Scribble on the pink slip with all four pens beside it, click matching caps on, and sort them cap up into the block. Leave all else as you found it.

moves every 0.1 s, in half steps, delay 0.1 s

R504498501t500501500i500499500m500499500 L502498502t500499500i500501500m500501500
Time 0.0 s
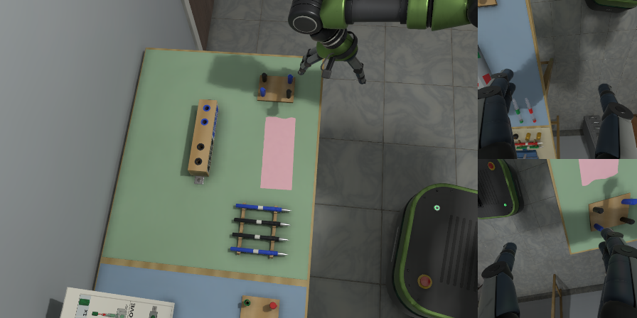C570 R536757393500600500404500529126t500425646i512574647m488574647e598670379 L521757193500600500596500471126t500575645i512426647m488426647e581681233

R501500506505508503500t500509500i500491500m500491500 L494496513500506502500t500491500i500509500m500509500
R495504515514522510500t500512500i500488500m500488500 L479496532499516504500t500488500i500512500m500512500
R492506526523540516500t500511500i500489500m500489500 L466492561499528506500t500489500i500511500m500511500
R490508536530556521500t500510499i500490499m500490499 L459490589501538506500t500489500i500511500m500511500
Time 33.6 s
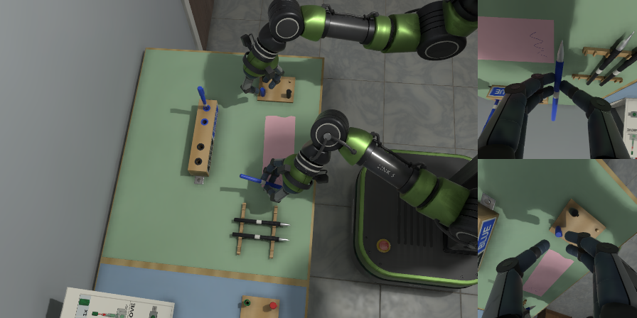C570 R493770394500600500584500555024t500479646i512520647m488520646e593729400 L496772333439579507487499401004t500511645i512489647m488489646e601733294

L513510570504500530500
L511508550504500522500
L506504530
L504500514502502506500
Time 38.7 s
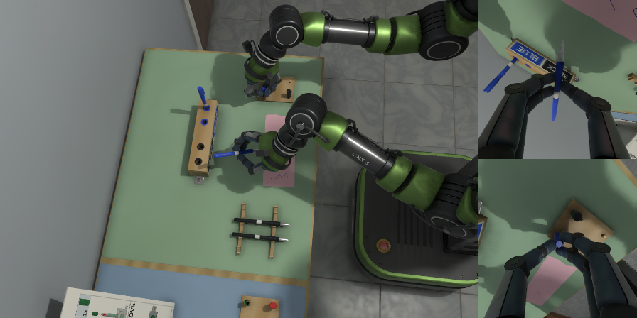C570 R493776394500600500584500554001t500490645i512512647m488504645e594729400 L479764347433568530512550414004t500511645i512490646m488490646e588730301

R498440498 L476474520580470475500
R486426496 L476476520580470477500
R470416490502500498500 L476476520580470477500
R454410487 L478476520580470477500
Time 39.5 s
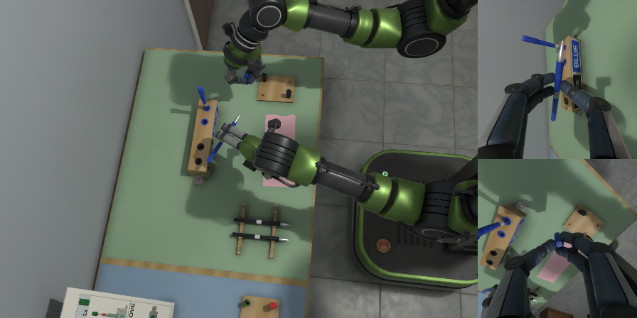C570 R482753392502600502584498554000t500490645i512512647m488504645e581724400 L471757354433546558549586488004t500511645i512490646m488490646e581729298

R432406479504500498500 L474488524582468477500
R432406481504500498500 L472494526582470477500
R432408479504500498500 L470498528582470477500
R430414469504500498500 L468502528580470477500
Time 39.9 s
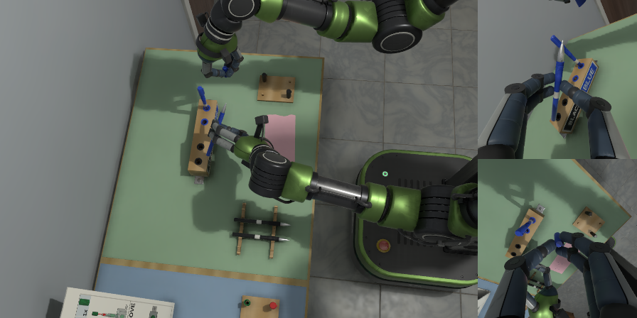C570 R469736388504600505584494554000t500490645i512512647m488504645e562712397 L465755360426526562559570540004t500511645i512490646m488490646e580729296

R433426455504500498500 L468502528580468477500
R441448437 L468502528580468477500
R453472423 L470502528578468479500
R465492422 L472502526572470479500
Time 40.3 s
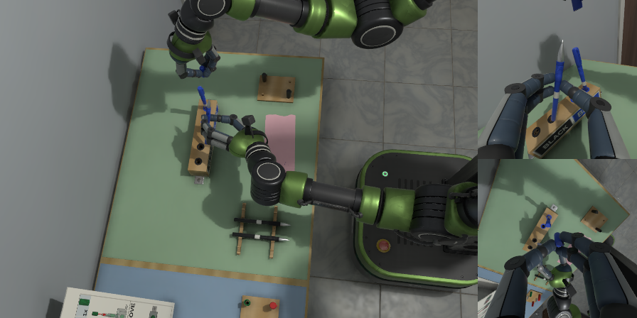C570 R458727379505600506584492554000t500490645i512512647m488504645e551701392 L460754365418509556556535575004t500511645i512490646m488490646e578728298

R475502428 L476502524564474481500
R483504444 L480502518552480485500
R490504460 L486500514538484490500
R496502476 L494500508522490494500
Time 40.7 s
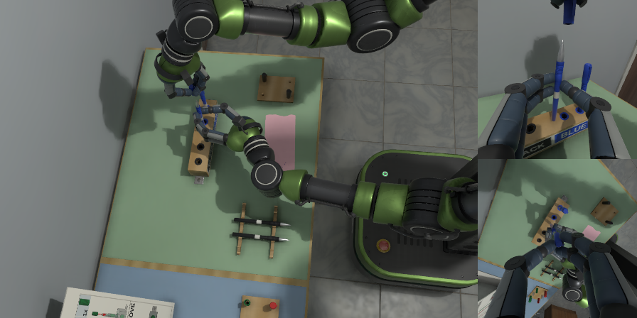C570 R454727369505600507584492554000t500490645i512512647m488504645e548697388 L456755368412501547547504588004t500511645i512490646m488490646e575727300

L498498504
Rt500503499i500491497
hold
hold
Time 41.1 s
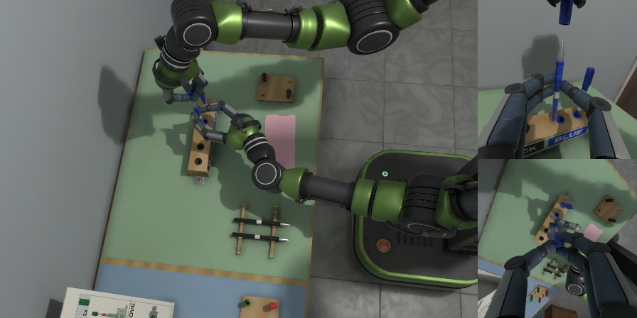C570 R454727367505600506584493554001t500490645i512511647m488504645e548697387 L455755368411501545545499589004t500511645i512490646m488490646e575726301

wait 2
L502496502
R504498502 L504496502
hold
L504498502
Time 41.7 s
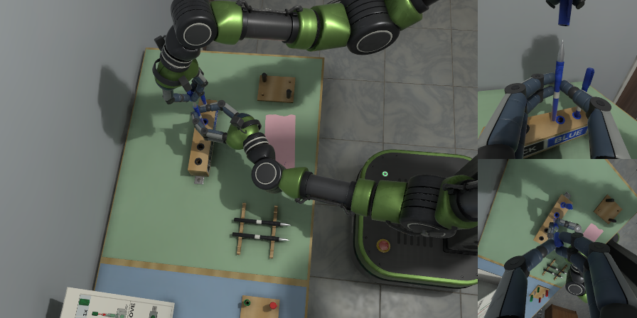C570 R454727367505600506584493554001t500489645i512511647m488504645e548697387 L455755368411501545545499589004t500511645i512490646m488490646e575726301

hold
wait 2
R504506500502500502500 L502502500
R504516500502500504500 L502506500502502502500
R506526500 L502510500
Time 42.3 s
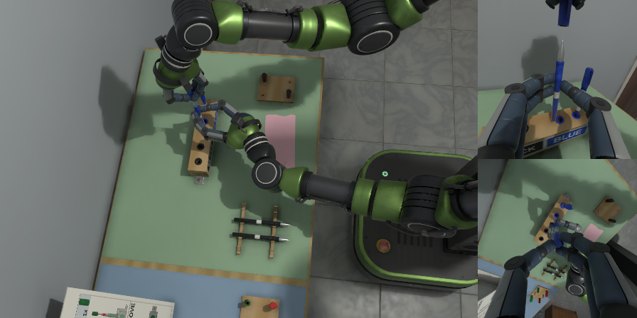C570 R454729368504600507584493554001t500489645i512511647m488504645e549698387 L455755368411500545545499589004t500511645i512490646m488490646e575726301

R504530502502500504500 L502508500
R504532502 L504506500
R504532502
R504528500
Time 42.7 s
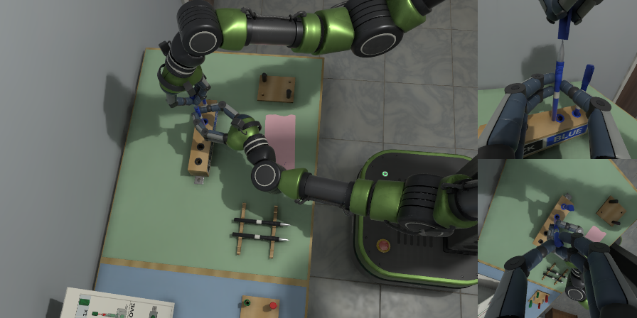C570 R454734368502600508584494554001t500489645i512511647m488504645e551700387 L455757368411499546546499589004t500511645i512490646m488490646e574726301

R502526500
R502522500
R502516500t500503499i500494497
R502510500t500501500i500498499
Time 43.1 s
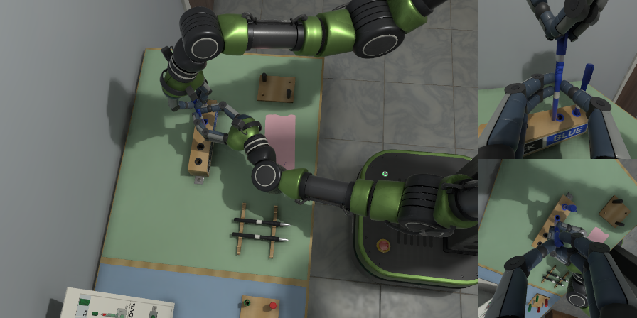C570 R454738368502600508584494554001t500489645i512511647m488504645e551701387 L455757368411499546546499589004t500511645i512490646m488490646e574726301

Rt500499500i500501500m500501500
Rt500498500i500502500m500503500
Rt500497500i500503500m500504500
Rt500496500i500504500m500505500
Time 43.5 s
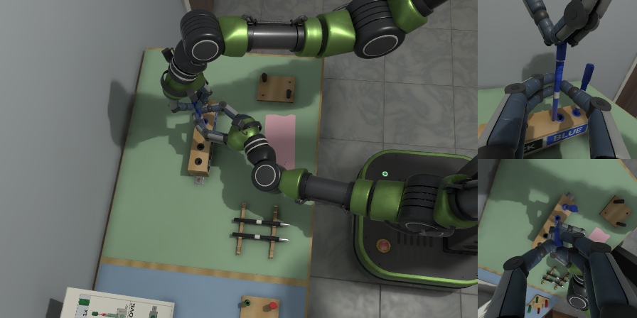C570 R454739368502600508584494554005t500487646i512513647m488505645e551701387 L455757368411499546546499589004t500511645i512490646m488490646e574726301

Rt500492500i500507500m500512501
Rt500494499i500505499m500511501
Rt500496500m500509501
hold
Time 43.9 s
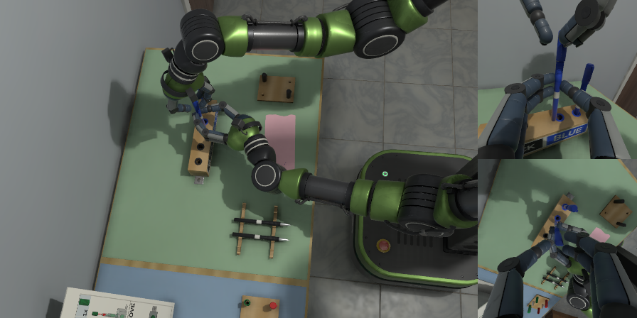C570 R454739368502600508584494554021t500480645i512519647m488517646e551701387 L455757368411499546546499589004t500511645i512490646m488490646e574726301

R504496500
R504488500
R504480500
R502472500
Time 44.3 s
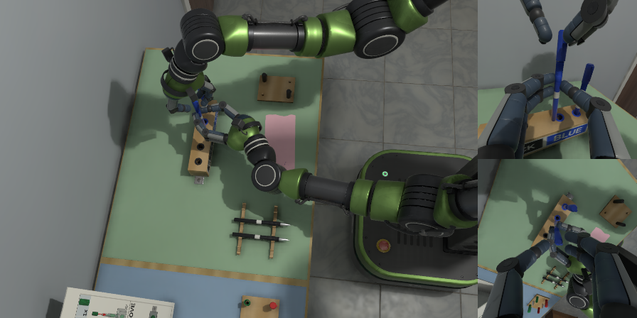C570 R455737368502600508584494554022t500480646i512519646m488519646e551701387 L455757368411499546546499589004t500511645i512490646m488490646e574726301

R504468504498500500500
R516472518492500502500
R528480532486500504500
R528492530486500504500 L502498500
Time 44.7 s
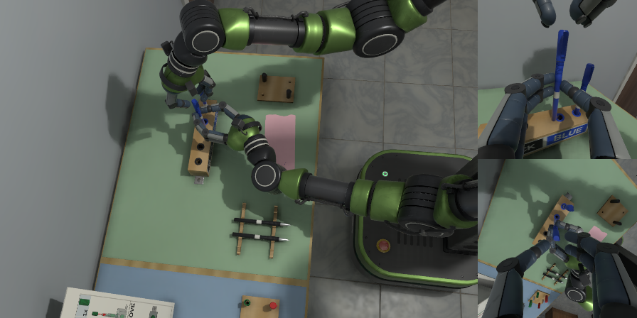C570 R456733370501600504584497554023t500480646i512519646m488519646e553702389 L455757368411499546546499589004t500511645i512490646m488490646e574726301

R518500518
R508508508
R504512502
R502516498
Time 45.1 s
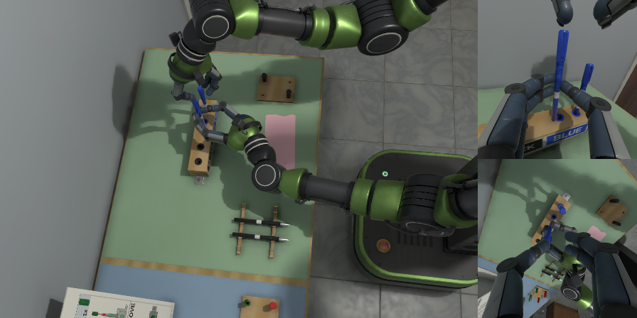C570 R458734372500600501584500554023t500480646i512519646m488519646e555705391 L455757369411499546546499589004t500511645i512490646m488490646e574726301

R502516498
R504516500
R504518502
R504518502
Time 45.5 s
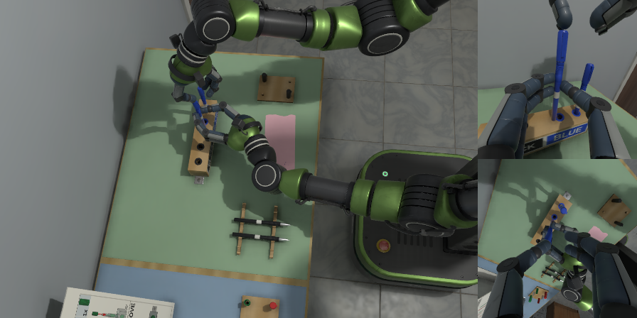C570 R458735372499600500584501554021t500481645i512519646m488519646e555705391 L456757368411499546546499589004t500511645i512490646m488490646e573726301

R504516502t500498501
R504506502
R504492502
R504478500t500496501
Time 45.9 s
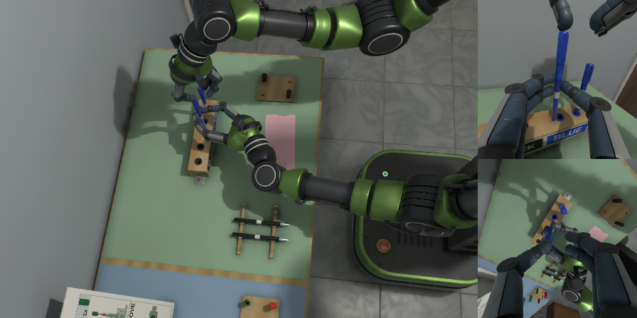C570 R458735372499600500584501554021t500481645i512519646m488519646e555706391 L455757368411499546546499589004t500511645i512490646m488490646e573726301

R504466500t500497501
R504468498t500499500
R504480500t500501500
hold
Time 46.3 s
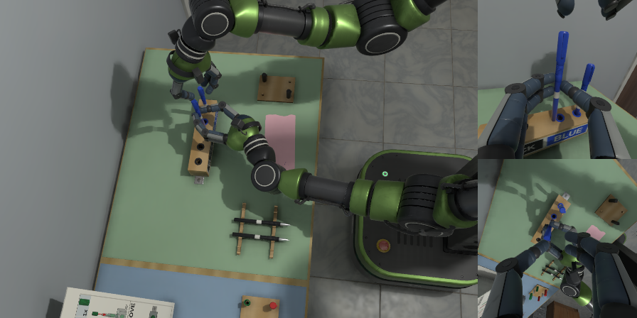C570 R458731372500600500584500554024t500479646i512519646m488519646e554705391 L455757368411499546546499589004t500511645i512490646m488490646e574726301

hold
hold
R502498500 L502494506
L502490512
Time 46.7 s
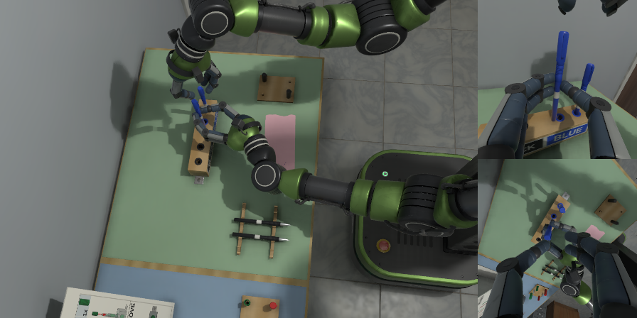C570 R458731372500600500584500554023t500480646i512519646m488519646e554704391 L455757369411499546546499589004t500511645i512490646m488490646e574726301

L502490518
L504494520
L504500516
L502504510
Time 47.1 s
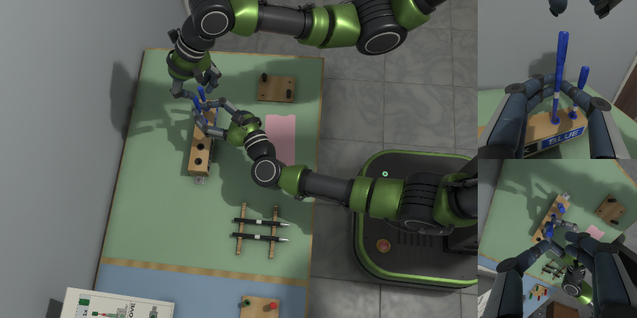C570 R458730372500600500584500554023t500480646i512519646m488519646e554704391 L456756371411499546546499589004t500511645i512490646m488490646e573726302

L502510504
L502514500
L502520500
L502526498
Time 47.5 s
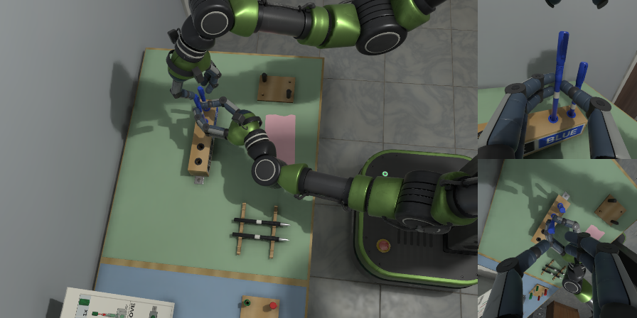C570 R458730372500600501584500554023t500480646i512519646m488519646e554704391 L456758372411499546546499589004t500511645i512490646m488490646e572725303

L502532500
L502534500
L502532500
L502524500
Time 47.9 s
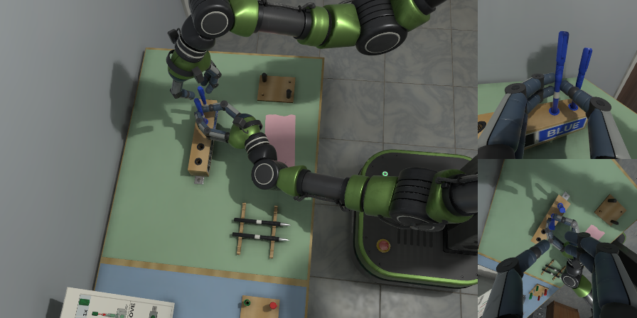C570 R458730372500600500584500554023t500480646i512519646m488519646e554704391 L455764372411499546546499589004t500511645i512490646m488490646e569723304

L502516498
hold
hold
hold
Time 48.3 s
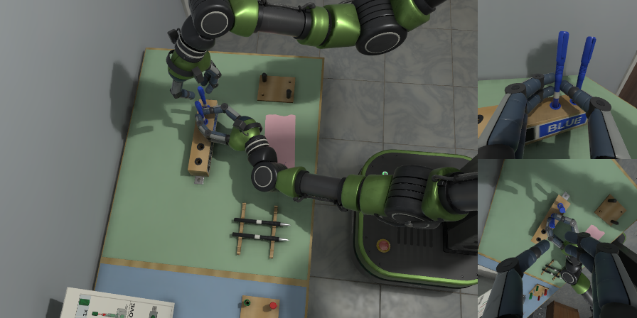C570 R458730372500600500584500554023t500480646i512519646m488519646e554704391 L455766372411499546546499589004t500511645i512490646m488490646e567723305

hold
R516500526t500499500m500501500 Lt500493497i500506497m500506497
R533500552 L506498498t500499500i500501500m500501500
R551502585 L526494490t500501500i500499500m500499500
R563504607 L548490477498500504500t500503500i500498500m500497500
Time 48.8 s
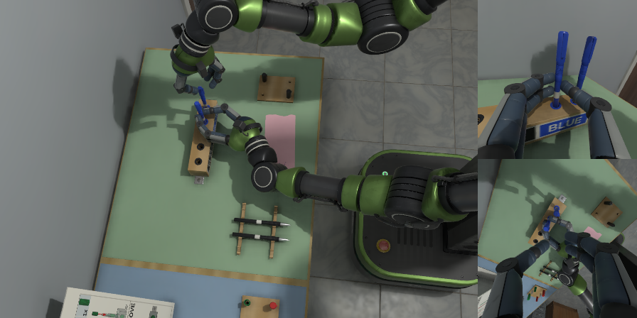C570 R462731378500600500584500554024t500479646i512519646m488519646e557708394 L456766371411500546546499589007t500513646i512489647m488489646e569723304

R577514615 L562488459484506516500t500503500i500496500m500496500
R591528607 L561486445468512532500t500504500i500495500
R601556575 L551486435451518547500m500497501
R606580541 L539488432441524557500t500502500
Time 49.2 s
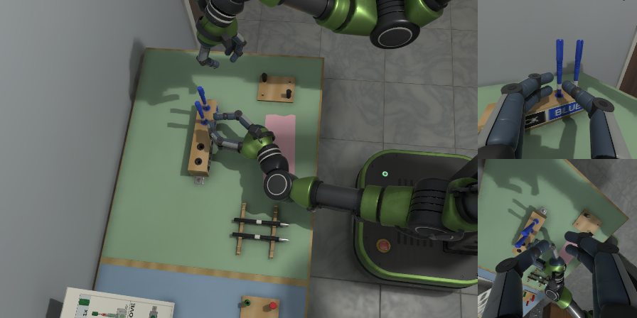C570 R476735396499600500584500554024t500479646i512519646m488519646e569717401 L465764364414494551549519585015t500517646i512484647m488485646e580729298

R608598509 L533488432435526559500m500498500
R608606491 L531488432431528559500t500501500
R608608481 L531488432429528557500
R606606479 L531488432427528555500
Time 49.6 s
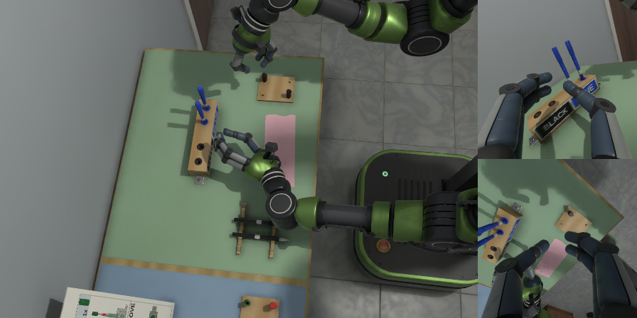C570 R493752396500600500584500554024t500479646i512519646m488519646e589727401 L471762353427489567547564561017t500518646i512483647m488484646e585730293

R596598481 L529488434425530551500
R582584483 L529490434423530549500
R564566485 L529492434420530543500
R546546489 L529496434418530539500
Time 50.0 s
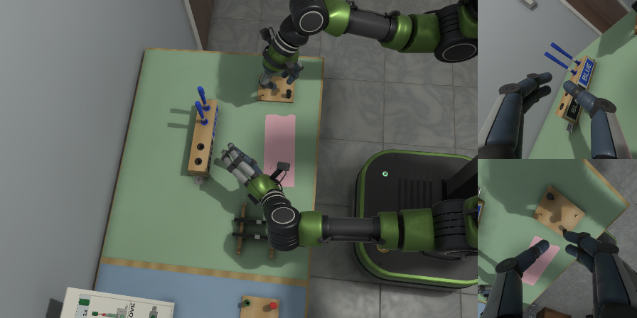C570 R507767393500600501584500554024t500479646i512519646m488519646e606732400 L476761342441502581530593520018t500518646i512483647m488483646e589731290

R528528494 L529498434414532535500
R514512498 L529500436414532529500
L531502436412532523500
L531504436410532517500
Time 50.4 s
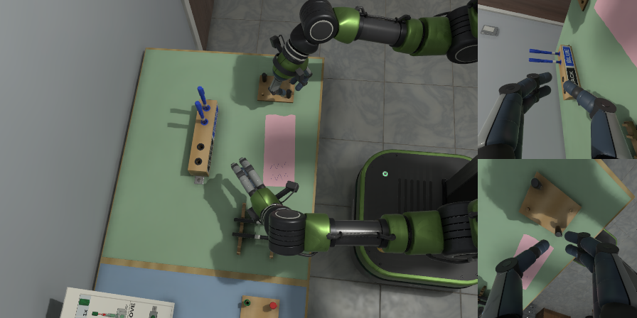C570 R510770392500600501584500554024t500479646i512519646m488519646e610732399 L481762331453532582512595469018t500518646i512483647m488483646e591731290

L531508436410532511500
L533510436410532503500
L533514438410530495500
L531518440408528489500
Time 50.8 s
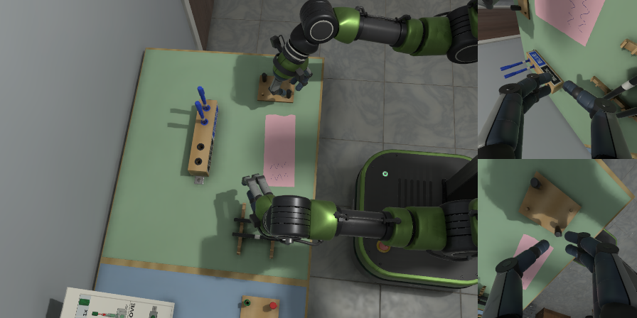C570 R510770392500600501584500554024t500479646i512519646m488519646e610732399 L486765320465569564498568426018t500518646i512483647m488483646e591731291

L529522444410526479500
L525528450412524471500
L522532462422522465500
L516534474432518463500
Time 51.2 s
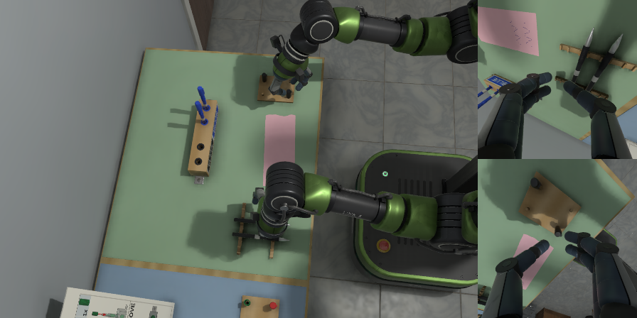C570 R510770392500600501584500554024t500479646i512519646m488519646e610732399 L491770310483595526492525404018t500518646i512483647m488483646e585730294

L510528484448514469500
L506522490462510476500
L506512494476506486500
L504504498488502492500
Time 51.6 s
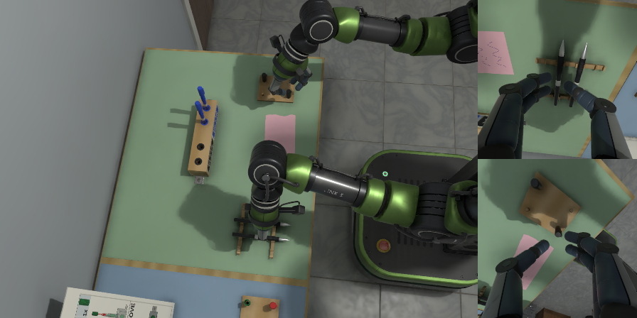C570 R510770392500600500584500554024t500479646i512519646m488519646e610732399 L492774307498600503488503401018t500518646i512483647m488483646e579728298

hold
hold
hold
hold
hold
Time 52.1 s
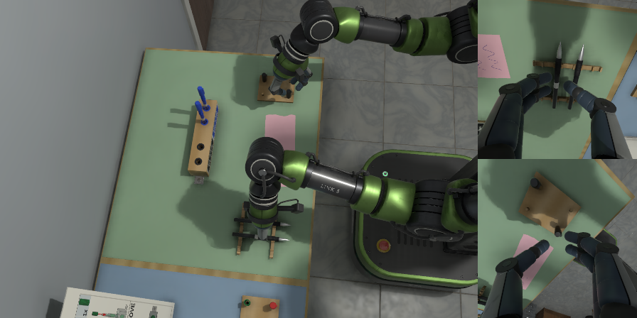C570 R510770392500600500584500554024t500479646i512519646m488519646e610732399 L493775307500600500488500401018t500518646i512483647m488483646e577727299

L500500500
R502500498 L500502500
hold
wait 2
L502512500
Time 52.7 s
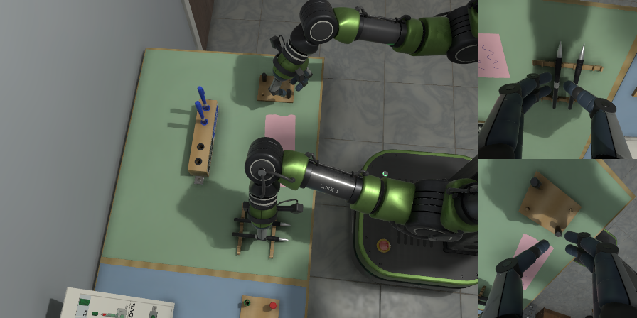C570 R510770392500600500584500554024t500479646i512519646m488519646e610732399 L492775307500600500488500401018t500518646i512483647m488483646e577727299

L500526500
L500534500
L500534500
L502528500
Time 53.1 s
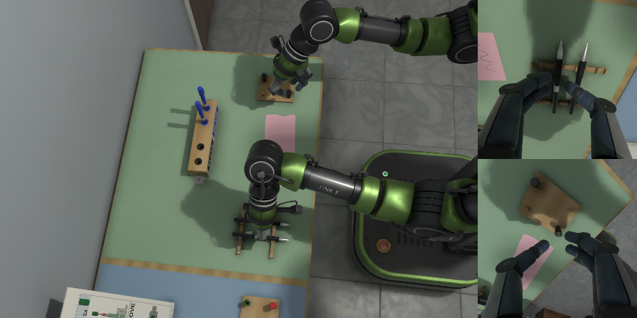C570 R510770392500600500584500554024t500479646i512519646m488519646e610732399 L492780307500600500488500401018t500518646i512483647m488483646e577727299

L502520500
L502512500
hold
hold
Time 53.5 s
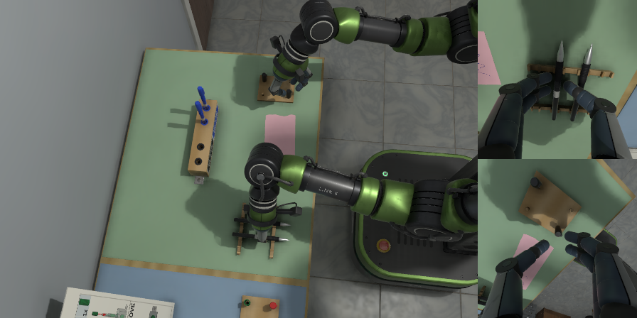C570 R510770392500600500584500554024t500479646i512519646m488519646e610732399 L492783307500600500488500401018t500518646i512483647m488483646e577727299

Lt500495500i500505500m500503500
Lm500504500
Lt500494500i500506500
Lt500494500i500506500m500504501
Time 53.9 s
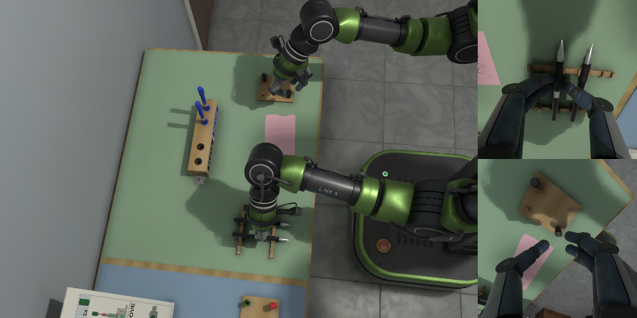C570 R510770392500600500584500554024t500479646i512519646m488519646e610732399 L492783307500600500488500401009t500513646i512488647m488486646e577727299

Lt500497500i500506500m500504501
Lt500500499i500501499m500505500
Lt500500499m500507499
L502500500t500491497i500507497m500505498
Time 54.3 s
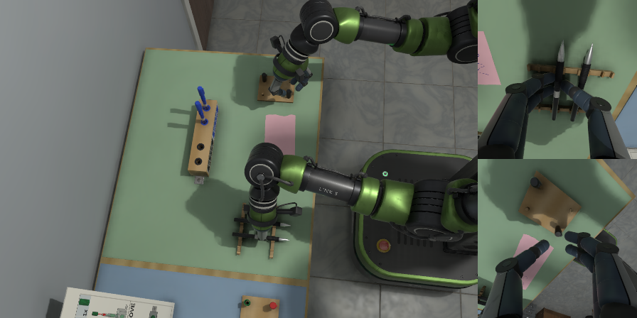C570 R510770392500600500584500554024t500479646i512519646m488519646e610732399 L492783307500600500488500401007t500513646i512489647m488489647e577727299

Lt500485494i500511496m500507496
Lt500480491i500515494m500511494
Lm500512494
Lt500483492
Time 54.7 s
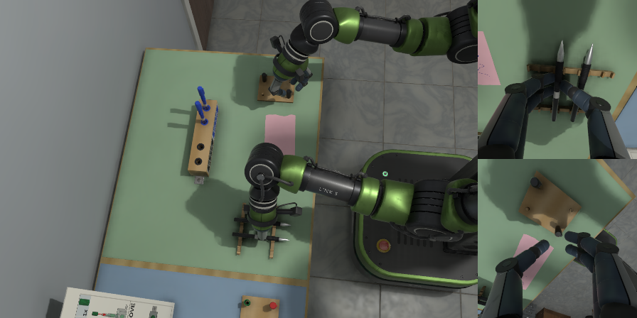C570 R510770392500600500584500554024t500479646i512519646m488519646e610732399 L492783307500600500488500401004t500511645i512490647m488490646e577727299

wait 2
L502484500502500508500
L504468504502500516500
R502498500 L508456522502500526500
L513454546504500534500
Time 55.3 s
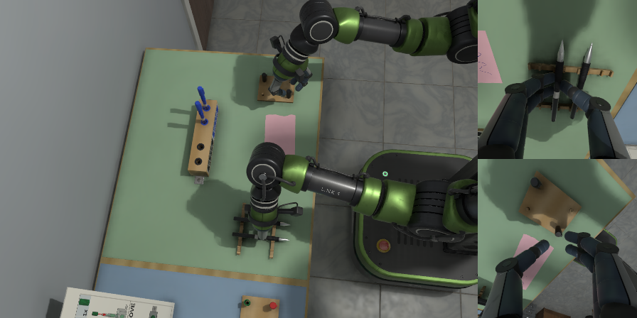C570 R510770392500600500584500554024t500479646i512519646m488519646e610732399 L492780307495600501488500401004t500511645i512490647m488490646e581729298

L517460578504500542500
L521466606507500548500
L525470624507502554500
L525474632507502556500
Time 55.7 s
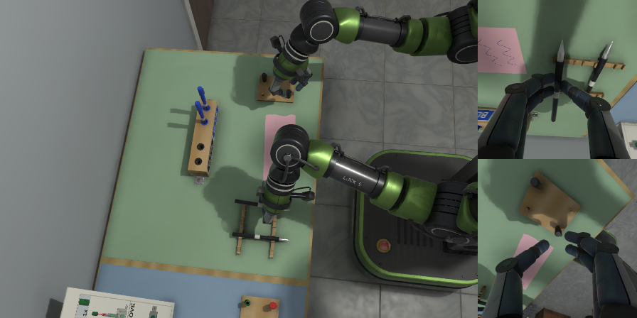C570 R510770392500600500584500554024t500479646i512519646m488519646e610732399 L494774320472596503488500401004t500511645i512490647m488490646e591731298

L525486632509500558500
L523500626509500558500
L523510610509500554500
L519512592507502546500
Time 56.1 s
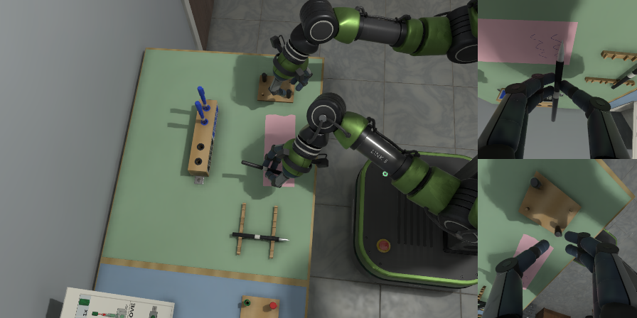C570 R510770392500600500584500554024t500479646i512519646m488519646e610732399 L497771342442582506488499401004t500511645i512490647m488490646e597732299

L515510568506502536500
L511508548504502526500
L506504528
L504502514502502508500
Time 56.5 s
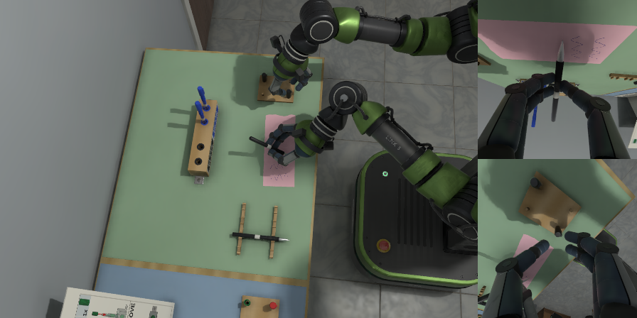C570 R510770392500600500584500554024t500479646i512519646m488519646e610732399 L499773353427568509488500401004t500511645i512490647m488490646e598732300

hold
hold
hold
hold
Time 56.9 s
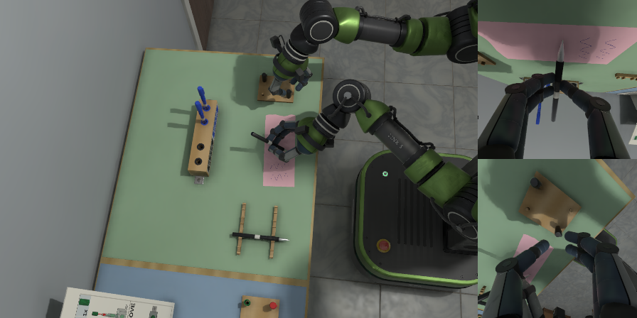C570 R510770392500600500584500554024t500479646i512519646m488519646e610732399 L499773354426566510487500401004t500511645i512490647m488490646e599732300

hold
hold
L500500496
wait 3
L502498500500498500500
hold
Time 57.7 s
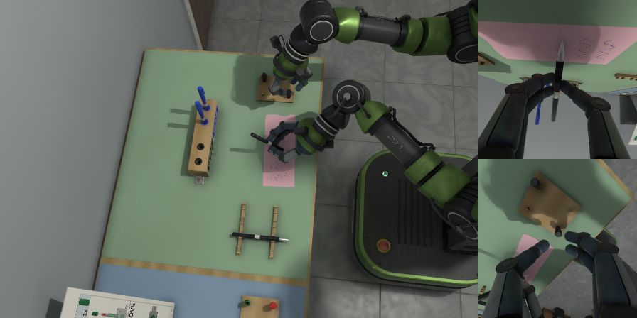C570 R510770392500600500584500554024t500479646i512519646m488519646e610732399 L499773354426567510487500401004t500511645i512490647m488490646e599732300

R502500500
R502512500500498500500 L502502502
R502524500 L502506502500498498500
R502532500 L500510502
